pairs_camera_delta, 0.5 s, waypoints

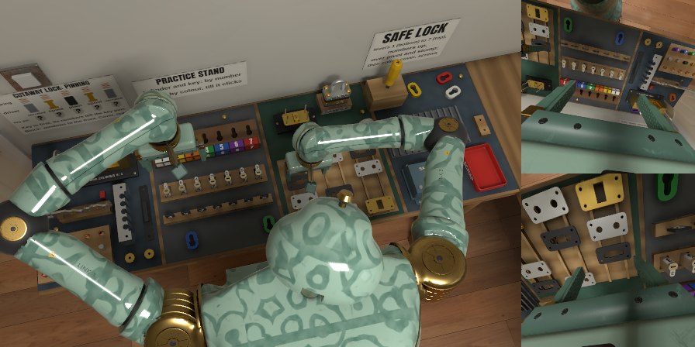R 123 -1 1272, 2 34 94, -98 20 -6, 88. L -187 -29 1036, 1 35 94, -98 20 -6, 110. Base. Camera 1258, 0 -36 -93

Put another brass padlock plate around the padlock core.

R: position x=+10 y=+108 z=-15 rotation rx=-0.7 ry=+0.1 rz=+0.0 | L: position x=-1 y=+0 z=+0 rotation rx=-0.4 ry=-0.6 rz=+0.1 | base forward=+0 left=+0 turn_left=+0.0
